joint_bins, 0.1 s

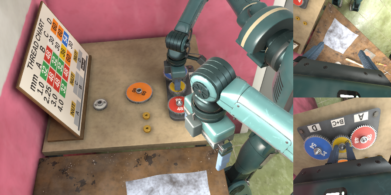R joints 56 105 -74 136 -97 72 -122, 252 -393 63, 0 -1 -100, 40 92 -1, 23. L joints 124 14 -92 83 -58 100 -109, 417 12 349, 0 0 -100, 0 100 0, 110. Torso joints 433. Base. Camera 665 317 979, -24 -59 -77, -89 45 -7

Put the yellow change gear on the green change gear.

128 128 128 128 128 128 128 93 128 128 128 128 128 128 128 255 128 128 128 128
